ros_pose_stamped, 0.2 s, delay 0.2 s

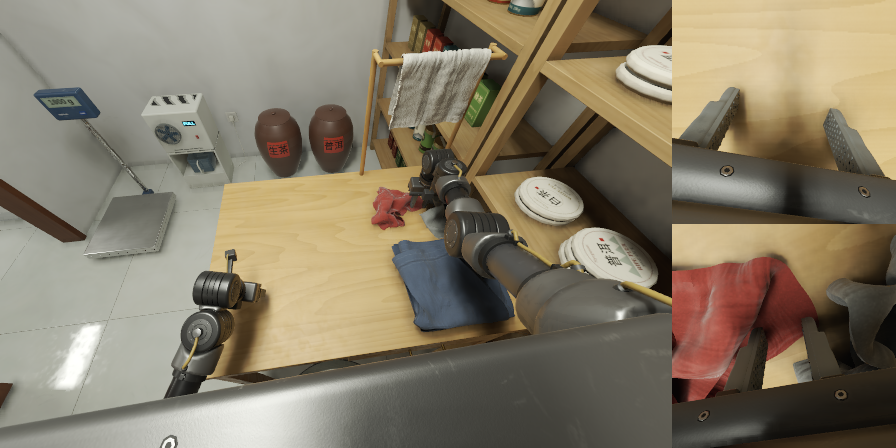R 662 -401 814, 4 -1 -100, -18 -98 0, 33. L 415 206 818, 33 0 -94, -23 -97 -8, 80. Base. Head -9 54. Camera 120 -10 1515, 58 -9 -81, -15 -99 0
right_pose: {position: {x: 0.6621, y: -0.4010, z: 0.8138}, orientation: {x: 0.996, y: -0.090, z: 0.018, w: 0.001}}
right_gripper: {position: 0.0333}
left_pose: {position: {x: 0.4155, y: 0.2065, z: 0.8182}, orientation: {x: -0.978, y: 0.124, z: -0.169, w: 0.020}}
left_gripper: {position: 0.0796}
base: {forward: 0.0000, left: 0.0000, turn_left: 0.000}
head: {pan: -0.149, tilt: 0.949}

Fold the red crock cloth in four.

right_pose: {position: {x: 0.6621, y: -0.4020, z: 0.8097}, orientation: {x: 0.996, y: -0.091, z: 0.018, w: 0.001}}
right_gripper: {position: 0.0383}
left_pose: {position: {x: 0.4155, y: 0.2051, z: 0.8132}, orientation: {x: -0.978, y: 0.126, z: -0.165, w: 0.025}}
left_gripper: {position: 0.0804}
head: {pan: -0.151, tilt: 0.949}
